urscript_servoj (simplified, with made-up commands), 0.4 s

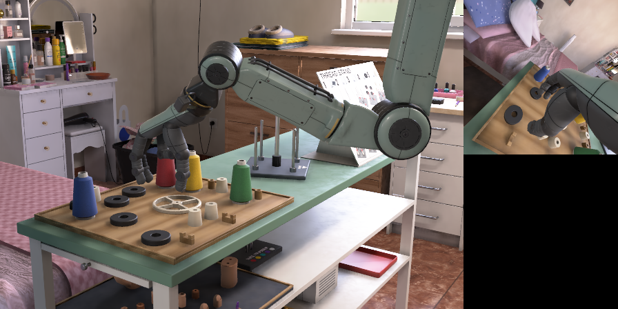R joints -35 1 115 -21 -84 31, 506 230 127, 2 0 -100, 100 1 2, 71, tips 19 11 149, 31 101 150, 8 101 150, -13 48 79. Torso joints 752. Base. Camera -245 1083 464, 55 -80 -25, -82 -57 1
servoj([-0.6128, 0.0117, 2.0096, -0.3622, -1.4588, 0.5367])
rq_move(99)
set_thumb([0.019, 0.011, 0.149])
set_index([0.031, 0.101, 0.150])
set_middle([0.008, 0.101, 0.150])
set_ring([-0.013, 0.048, 0.079])
set_torso([0.752])
set_base([0.000, 0.000, 0.0000])

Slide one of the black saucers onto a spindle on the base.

servoj([-0.6918, 0.0212, 1.9742, -0.4970, -1.5369, 0.7769])
rq_move(98)
set_base([0.000, 0.000, -0.0003])
